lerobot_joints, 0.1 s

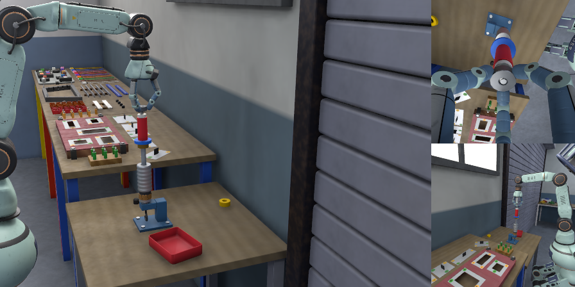R joints 13 -2 89 2 83 -164, 398 -81 417, 0 0 -100, -88 48 0, 28, tips 0 -22 145, 19 10 145, -18 11 145. Torso joints 166. Base. Camera -319 -1431 753, 57 77 -29, 80 -60 0
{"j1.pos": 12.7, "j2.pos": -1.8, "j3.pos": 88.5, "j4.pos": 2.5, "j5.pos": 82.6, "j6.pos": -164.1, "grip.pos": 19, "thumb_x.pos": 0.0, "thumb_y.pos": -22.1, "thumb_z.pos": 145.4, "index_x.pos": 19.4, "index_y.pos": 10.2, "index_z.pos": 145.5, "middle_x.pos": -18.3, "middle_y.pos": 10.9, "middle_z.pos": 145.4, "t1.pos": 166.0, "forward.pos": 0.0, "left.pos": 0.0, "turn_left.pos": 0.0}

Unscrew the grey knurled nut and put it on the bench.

{"j1.pos": 12.7, "j2.pos": -1.8, "j3.pos": 88.0, "j4.pos": 2.5, "j5.pos": 83.3, "j6.pos": -164.1, "grip.pos": 9, "thumb_x.pos": 0.0, "thumb_y.pos": -12.3, "thumb_z.pos": 140.9, "index_x.pos": 5.5, "index_y.pos": 2.1, "index_z.pos": 138.5, "middle_x.pos": -4.9, "middle_y.pos": 3.3, "middle_z.pos": 138.8, "t1.pos": 166.0, "forward.pos": -0.1, "left.pos": 0.0, "turn_left.pos": 0.0}
